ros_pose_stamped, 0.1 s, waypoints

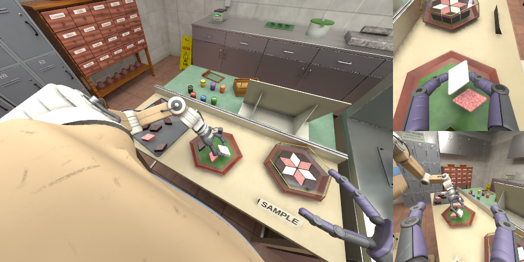R 326 -109 299, 17 98 -7, 98 -17 -2, 126, tips 0 -74 146, 0 74 147. L 390 181 70, 31 -63 -71, -90 -44 0, 35, tips 0 27 146, 0 -25 146. Base. Head 44 52. Camera 69 52 631, 44 43 -79, 69 -72 0
right_pose: {position: {x: 0.3260, y: -0.1090, z: 0.2994}, orientation: {x: -0.565, y: -0.464, z: -0.517, w: 0.444}}
right_gripper: {position: 0.1261}
right_thumb: {thumb_x: 0.0000, thumb_y: -0.0744, thumb_z: 0.1461}
right_index: {index_x: 0.0000, index_y: 0.0736, index_z: 0.1467}
left_pose: {position: {x: 0.3900, y: 0.1808, z: 0.0704}, orientation: {x: 0.785, y: -0.491, z: 0.321, w: 0.200}}
left_gripper: {position: 0.0354}
left_thumb: {thumb_x: 0.0000, thumb_y: 0.0266, thumb_z: 0.1461}
left_index: {index_x: 0.0000, index_y: -0.0255, index_z: 0.1464}
base: {forward: 0.0000, left: 0.0000, turn_left: 0.000}
head: {pan: 0.765, tilt: 0.909}

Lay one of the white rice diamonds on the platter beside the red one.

right_pose: {position: {x: 0.3259, y: -0.1095, z: 0.2993}, orientation: {x: -0.565, y: -0.464, z: -0.518, w: 0.444}}
left_pose: {position: {x: 0.3899, y: 0.1818, z: 0.0538}, orientation: {x: 0.786, y: -0.490, z: 0.321, w: 0.199}}
left_gripper: {position: 0.0217}
left_thumb: {thumb_x: 0.0000, thumb_y: 0.0212, thumb_z: 0.1449}
left_index: {index_x: 0.0000, index_y: -0.0183, index_z: 0.1444}
base: {forward: 0.0006, left: -0.0003, turn_left: 0.000}
head: {pan: 0.757, tilt: 0.907}
